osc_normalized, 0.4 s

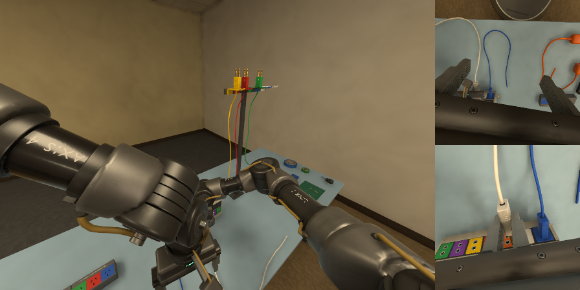R 552 -150 77, 18 4 -98, -21 98 0, 13. L 311 -56 330, 0 0 -100, 0 100 0, 110. Base. Head -25 26. Camera 132 -39 754, 81 -39 -44, -43 -90 0

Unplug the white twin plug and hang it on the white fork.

[0.083, -0.347, 0.482, 0.008, -0.183, 0.051, 1.00, 0.000, 0.000, 0.000, 0.000, 0.000, 0.000, -1.00, 0.002, 0.000, 0.001, 0.000, 0.000]
